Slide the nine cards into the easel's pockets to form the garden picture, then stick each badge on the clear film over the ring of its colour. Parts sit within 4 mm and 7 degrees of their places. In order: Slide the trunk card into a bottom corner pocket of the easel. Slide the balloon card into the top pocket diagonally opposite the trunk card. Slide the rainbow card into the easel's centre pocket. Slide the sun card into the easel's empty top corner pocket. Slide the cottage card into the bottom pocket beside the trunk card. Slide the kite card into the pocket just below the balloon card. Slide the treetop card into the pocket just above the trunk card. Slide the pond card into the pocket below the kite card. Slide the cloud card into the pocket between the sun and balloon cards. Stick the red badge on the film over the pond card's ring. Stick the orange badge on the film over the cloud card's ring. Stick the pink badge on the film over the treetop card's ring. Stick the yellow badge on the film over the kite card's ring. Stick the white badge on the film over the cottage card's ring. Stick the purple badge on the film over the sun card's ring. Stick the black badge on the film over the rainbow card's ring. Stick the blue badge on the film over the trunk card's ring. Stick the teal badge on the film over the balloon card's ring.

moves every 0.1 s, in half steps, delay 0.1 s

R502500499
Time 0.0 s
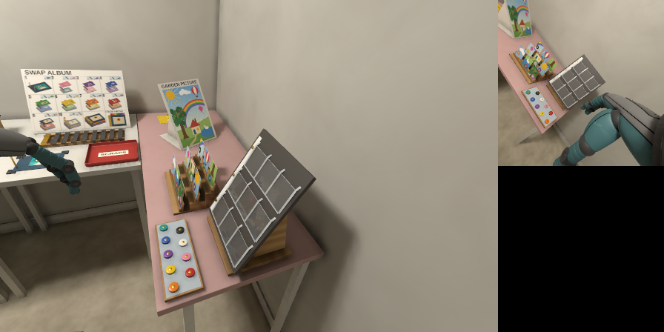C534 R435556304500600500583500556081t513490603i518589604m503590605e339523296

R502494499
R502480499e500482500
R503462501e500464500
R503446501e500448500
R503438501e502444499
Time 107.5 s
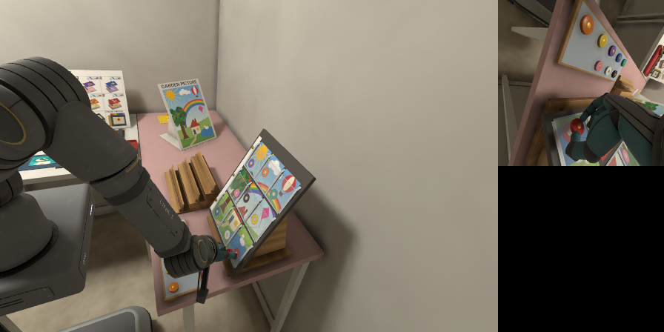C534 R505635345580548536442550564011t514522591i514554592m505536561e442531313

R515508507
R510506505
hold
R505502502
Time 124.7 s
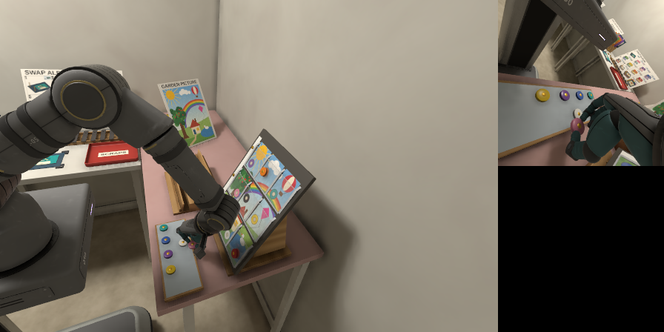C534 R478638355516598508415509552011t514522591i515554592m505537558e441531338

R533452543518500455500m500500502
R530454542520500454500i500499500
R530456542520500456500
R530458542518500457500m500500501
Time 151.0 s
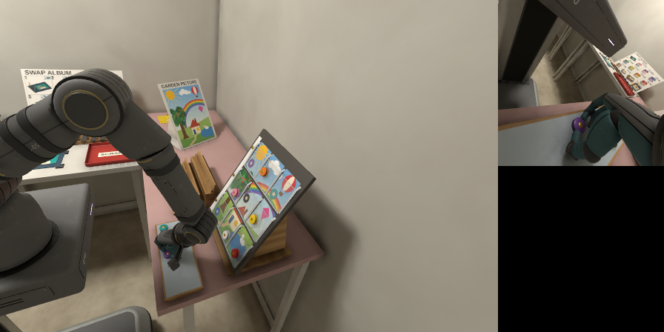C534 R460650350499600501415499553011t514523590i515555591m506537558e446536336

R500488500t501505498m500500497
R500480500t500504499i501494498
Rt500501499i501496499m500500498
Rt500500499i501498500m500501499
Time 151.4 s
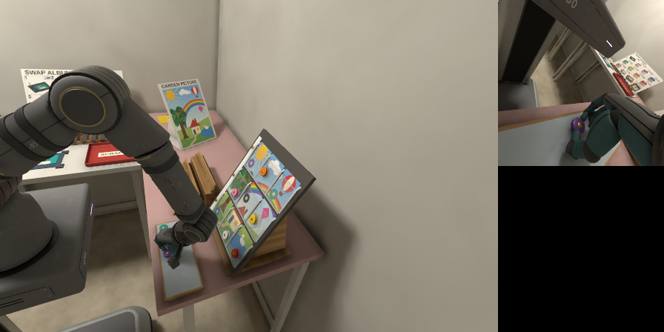C534 R460648350499600501415499553010t514523590i515555591m506537555e444534336

Ri500498499
R502498499i500498499m500500501
Rm500500502
Rt500501500
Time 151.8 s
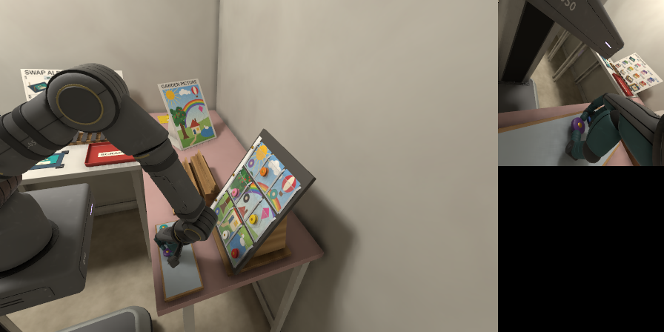C534 R460647350499600501415499553011t514522590i515555591m506537556e444534336

R503490503502498499500
R512476509502498495500
R524456519505500490500
R540440532508500480500
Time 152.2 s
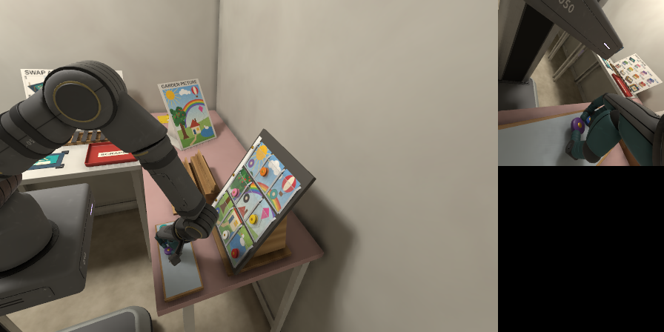C534 R461644351501600502415500552011t515522590i515555591m506537557e443532336

R553430545513500472500
R560424553517500464500m500499501
R562422554517500460500t499500500
R562424554516500458500
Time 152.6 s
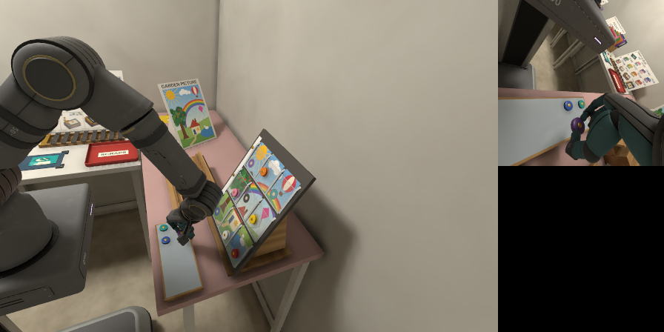C534 R471632360520597511416512553011t514522590i515555591m506537557e435524335

R560426554518500457500m500500501
R560428553518500457500i500499500
R560428553518500457500
R559430551518500457500t500502499i500498499
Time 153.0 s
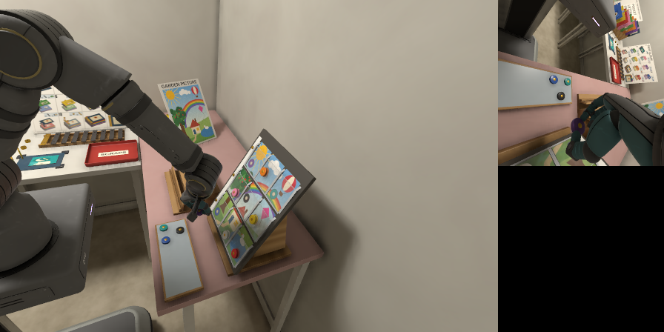C534 R482619369543588520421527555011t514522591i514555591m506537558e428518334

R560430553519500459500
R560430553519500459500i500498499
R562430554518500457500t500501500i500498500
R565428555518500457500m500500501
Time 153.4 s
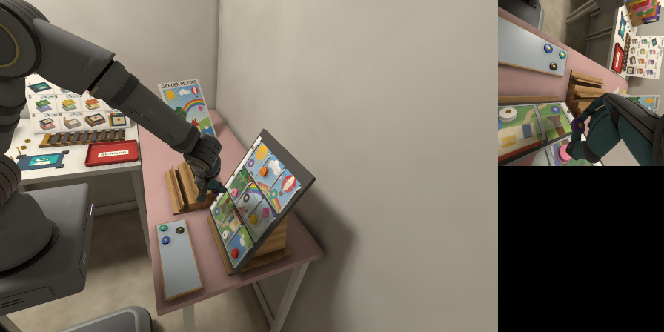C534 R493607379563572529429539558011t514523590i514555591m506537558e423515333

R566430557517500460500
R568432556516500462500t500500499
R566446552514500467500m500500501
R560466542512500474500
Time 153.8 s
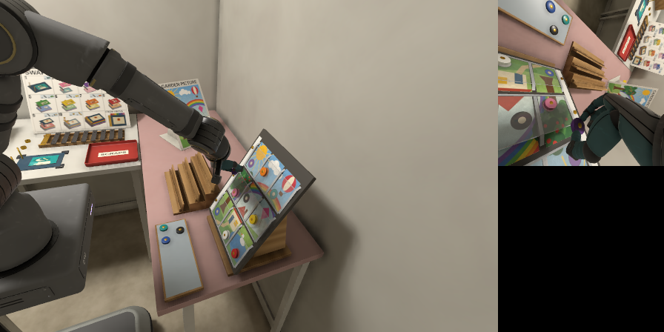C534 R505595389577553535438548562011t514522590i514555592m506537559e423515333

R550486531507500485500i500499499m500500501e528516500
R535500519
R523504511m500500501
R515506507501500497500t501501500i501497499
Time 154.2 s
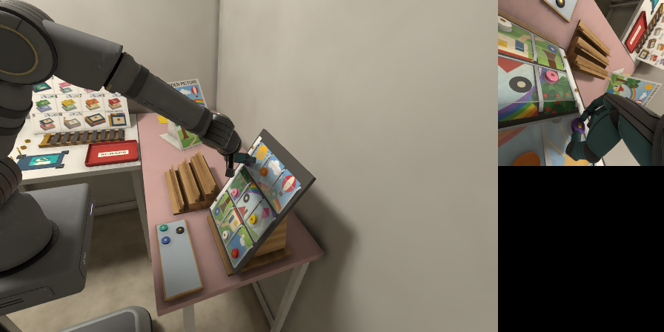C534 R512593393580547536442550564011t514522590i514555591m506536560e428518334

R511506502t501502500m500500499
R507502502m500500498
hold
Ri500497499m500500498
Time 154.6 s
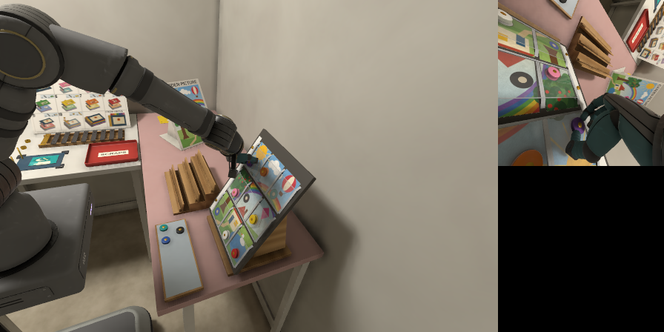C534 R513594394581546537442551564011t515523590i515555591m506537558e429518334

Rt500501500
Ri500498500
Rm500500501
Rt499500500
Rm500500502
hold
Ri500499500
Rm500500501
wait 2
Rt500499500i500501500m500500499
Rt500498500
Rt500497500i500502500
Rt500497500i500503500
R504502499t499495501i499505500
Rt499495501i499506501
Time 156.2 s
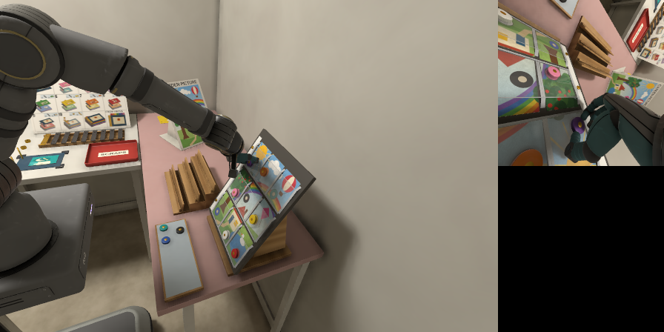C534 R513594394581546537442551564015t514519590i515558591m506536559e429518334

Rt499495501i499505501
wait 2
R499500498t500500501m500500503
R496496495t500502500i500498500
R489492493t501505499i501495499m499500500
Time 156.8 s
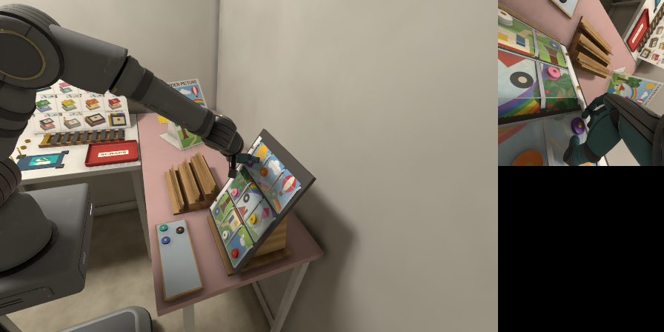C534 R513594394581546537442551564021t513516591i514562591m506536561e428518334

R479490489499500503500t501501500i499500500m500500501
R458492484497500510500i499502500
R438498476492500520500
R419516470488500530500i500501500
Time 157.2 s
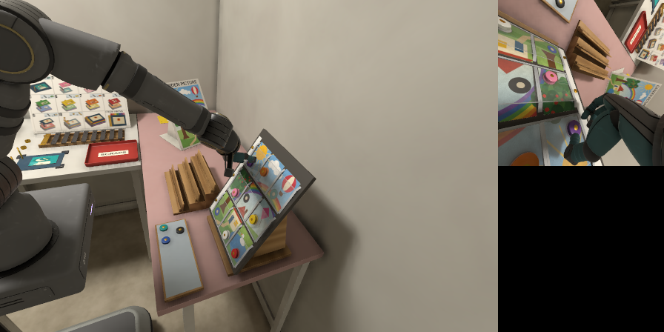C534 R508593392580549536441550563019t514517590i514561591m505536562e424515333

R408534465484500538500
R408550464482500543500
R412556464480500546500
R419562466479500548500
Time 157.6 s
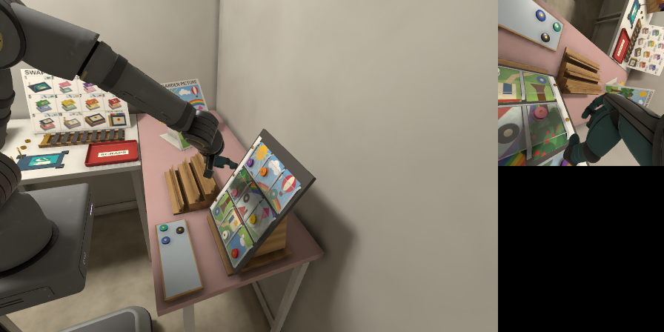C534 R492599386568567531431542559019t514517591i514562591m506536562e419513333

R426566466479500548500
R431570468479500548500
R435574468480500546500
R440578471480500546500
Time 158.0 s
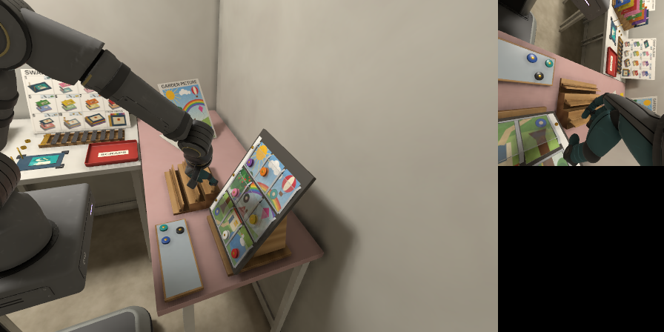C534 R479611380547586522422529555019t514517591i514562591m506536562e422515335

R445584471480500546500
R449590472480500546500
R452598473480500546500
R460604478482500543500
